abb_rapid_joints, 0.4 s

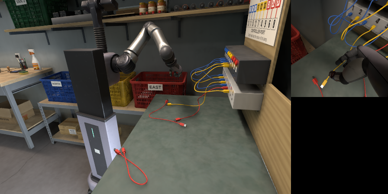R joints 134 11 -100 132 84 -87 -71, 196 -430 226, 38 47 -80, 48 -84 -27, 11, tips 12 23 104, 13 55 105, 5 37 63, -9 34 55. Torso joints 744. Base. Camera -776 -795 521, 79 48 -39, 49 -87 -7
MoveAbsJ [134.0,11.4,-100.5,132.3,84.5,-87.4,-71.2], vmax, fine, tool0;
g_MoveTo 10.5;
Set_thumb [12.0,23.1,104.1];
Set_index [12.7,55.5,105.3];
Set_middle [5.5,36.9,62.6];
Set_ring [-8.6,34.1,55.0];
Set_torso [743.6];
Set_base [0.0,0.0,0.0];

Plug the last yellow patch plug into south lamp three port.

MoveAbsJ [137.7,23.0,-91.3,125.3,81.8,-89.7,-98.9], vmax, fine, tool0;
g_MoveTo 10.6;
Set_thumb [11.8,22.8,104.1];
Set_index [12.6,55.2,105.3];
Set_middle [5.5,37.0,62.8];
Set_ring [-8.6,34.3,54.5];
